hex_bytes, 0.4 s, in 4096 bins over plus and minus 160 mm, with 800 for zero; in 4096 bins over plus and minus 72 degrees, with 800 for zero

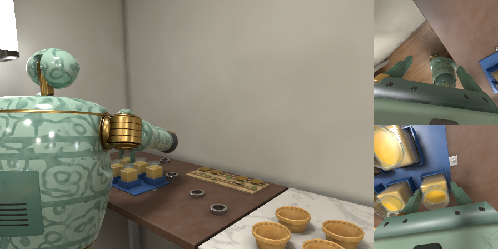R -293 370 1341, 0 100 1, -72 -1 69, 72. L -645 281 1298, 1 100 0, 100 -1 -6, 110. Base. Camera 435, 0 14 99, 100 2 0

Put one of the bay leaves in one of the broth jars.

7FD7FA723800800800591800800800800800800000800800800
